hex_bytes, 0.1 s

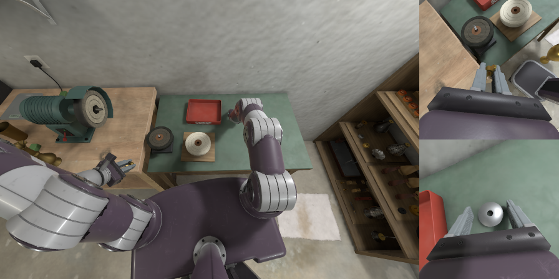R 185 865 691, 17 69 70, 97 0 -24, 75. L -349 665 243, 30 75 59, 67 28 -69, 18. Base. Camera 1685, 0 87 48, 100 0 0

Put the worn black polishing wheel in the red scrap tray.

8138027AF800800800337800800800800800800FF5800800800
